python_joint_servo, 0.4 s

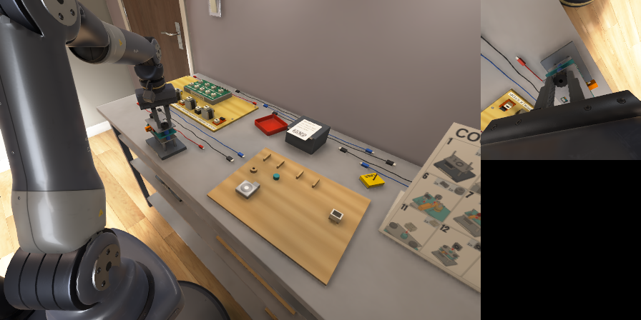R joints -35 34 77 0 70 153, 457 277 126, 0 1 -100, -88 48 0, 24. Torso joints 438. Base. Camera 99 -297 522, 60 44 -67, 59 -81 0
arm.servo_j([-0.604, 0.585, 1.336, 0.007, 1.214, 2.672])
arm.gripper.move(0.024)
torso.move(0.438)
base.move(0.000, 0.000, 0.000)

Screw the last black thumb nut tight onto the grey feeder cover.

arm.servo_j([-0.607, 0.585, 1.337, 0.004, 1.213, 2.958])
arm.gripper.move(0.039)
